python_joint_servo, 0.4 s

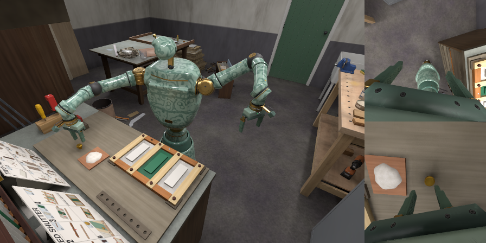R joints 90 48 -72 69 121 -120 60, 589 -381 95, 0 1 -100, 2 -100 -1, 46. L joints 41 131 -39 113 149 -91 67, 283 537 218, 0 0 -100, 70 -71 0, 110. Torso joints 284. Base. Camera 1123 444 827, -75 -26 -61, -34 94 1
right.servo_j([1.565, 0.830, -1.258, 1.203, 2.117, -2.092, 1.041])
right.gripper.move(0.046)
left.servo_j([0.710, 2.283, -0.685, 1.977, 2.600, -1.595, 1.168])
left.gripper.move(0.110)
torso.move(0.284)
base.move(0.000, 0.000, 0.000)

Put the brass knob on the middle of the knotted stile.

right.servo_j([1.550, 0.802, -1.244, 1.112, 2.067, -2.068, 0.966])
